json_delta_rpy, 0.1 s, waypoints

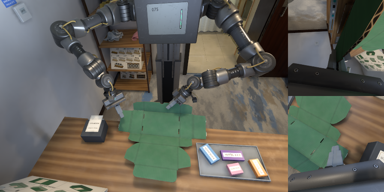R 564 -218 145, 34 33 -88, 67 -74 -2, 0. L 437 30 90, 27 -67 -69, 93 0 36, 3. Base. Camera 1038 55 817, -67 -18 -72, -16 98 -10

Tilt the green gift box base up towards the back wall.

{"right": {"position": {"x": 31.7, "y": -22.2, "z": -17.9}, "rotation": {"roll": 3.9, "pitch": -4.9, "yaw": 12.7}}, "left": {"position": {"x": 13.7, "y": -0.8, "z": -20.7}, "rotation": {"roll": -0.3, "pitch": 14.4, "yaw": 0.0}, "grip": 0.00}, "base": {"forward": -0.6, "left": 0.0, "turn_left": 0.0}}
